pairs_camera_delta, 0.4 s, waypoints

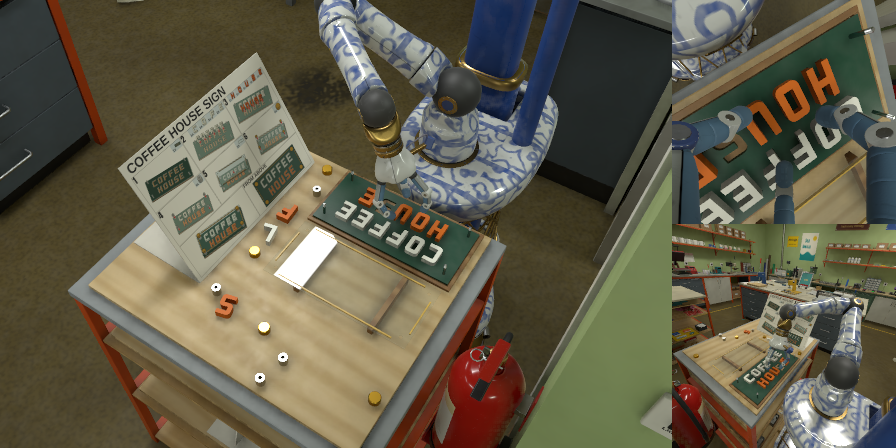R 155 -43 1474, 30 73 62, -4 66 -75, 64, tips 0 -40 146, 35 20 147, -34 20 146. Base. Camera 1209, 1 -62 -79

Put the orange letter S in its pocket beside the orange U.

position x=-98 y=+42 z=-38 rotation rx=+1.0 ry=-24.0 rz=-5.0 grip=+1 thumb thumb_x=+0 thumb_y=+0 thumb_z=+0 index index_x=+0 index_y=+0 index_z=+0 middle middle_x=+0 middle_y=+0 middle_z=+0 | base forward=+0 left=+0 turn_left=+0.0
